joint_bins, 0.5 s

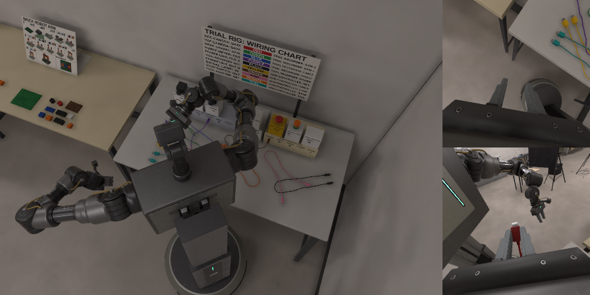R joints 63 28 -39 129 -69 21 82, 349 -7 516, -33 85 -42, 93 36 0, 17. L joints 47 69 -71 131 -60 -36 112, 392 340 209, 34 -16 -93, -42 -91 0, 36. Torso joints 926. Base. Camera -498 68 1874, 44 -18 -88, -39 -92 -1

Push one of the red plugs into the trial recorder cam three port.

125 131 128 132 128 115 131 0 128 128 128 128 129 128 127 84 128 128 128 128
